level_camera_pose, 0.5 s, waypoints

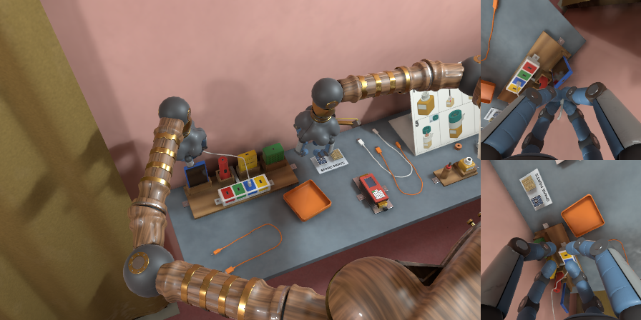R 153 1159 924, -8 98 17, -74 6 -67, 29, tips 0 -25 179, 25 0 179, 0 24 179, -24 0 179. L -231 1144 889, -4 97 24, -96 3 -27, 7, tips 0 14 177, 8 0 177, 1 -13 177, -14 1 177. Base. Camera 1425, -5 80 60, 100 6 0
R538790481492598517426506433029t500500500i500500500m500500500r500500500 L442786472496597524404503473007t500500500i500500500m500500500r500500500 B500500500

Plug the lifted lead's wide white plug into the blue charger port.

R586791491501596530472529408030m500501500r499500500 L444790480501598521406509466000t500482489i472501479m499528481r528499481
